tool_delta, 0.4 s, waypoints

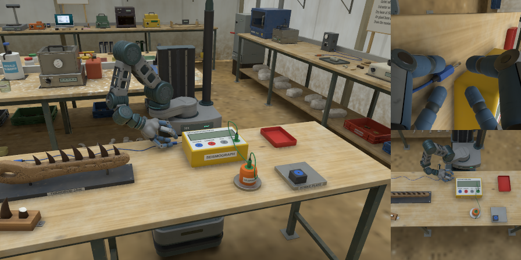R -109 657 1238, 80 56 23, 57 -59 -57, 45, tips 0 -32 157, 31 0 158, 0 32 157, -32 0 157. Base. Camera 695, 1 44 90, 100 -1 0

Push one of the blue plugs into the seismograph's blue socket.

R499499509500500500501t500500500i500500500m500500500r500500500 B500500500
